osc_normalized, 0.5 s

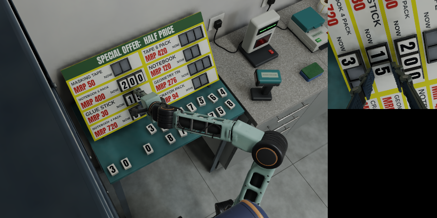R 618 169 139, 75 14 -64, 63 12 77, 41. Base. Camera -84 331 1334, 45 -17 -87, -33 -94 2

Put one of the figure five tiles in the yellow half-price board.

[0.045, 0.009, -0.040, 0.000, 0.000, 0.000, 0.19, 0.000, 0.000, 0.000]
